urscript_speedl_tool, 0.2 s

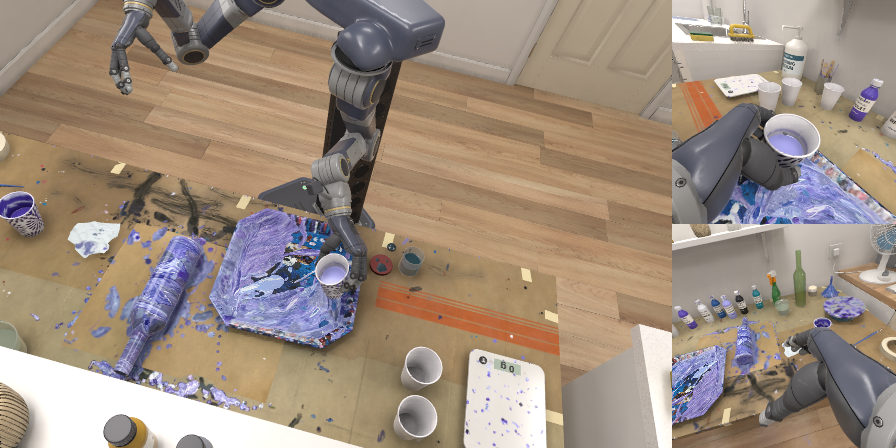R -331 718 871, 50 72 -48, -69 -1 -73, 96, tips 15 -12 123, 21 106 124, 4 106 125, -13 107 122, -28 104 102. L 98 892 480, -33 68 -66, -82 14 56, 48, tips 15 -15 124, 21 -78 125, 4 -79 125, -12 -76 121, -27 -76 109. Camera 1784, 10 81 57, 99 -12 0

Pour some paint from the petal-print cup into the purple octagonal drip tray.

speedl(in_tool([0.000, 0.000, 0.000, 0.00, 0.00, 0.00]), a=5) # right
rq_move(0) # right
set_thumb([0.000, 0.000, 0.000]) # right
set_index([0.000, 0.000, 0.000]) # right
set_middle([0.000, 0.000, 0.000]) # right
set_ring([0.000, 0.000, 0.000]) # right
set_little([0.000, 0.000, 0.000]) # right
speedl(in_tool([0.026, 0.168, 0.055, 0.12, -0.28, 0.35]), a=5) # left
rq_move(166) # left
set_thumb([0.000, 0.000, 0.000]) # left
set_index([0.000, 0.000, 0.000]) # left
set_middle([0.000, 0.000, 0.000]) # left
set_ring([0.000, 0.000, 0.000]) # left
set_little([0.000, 0.000, 0.000]) # left
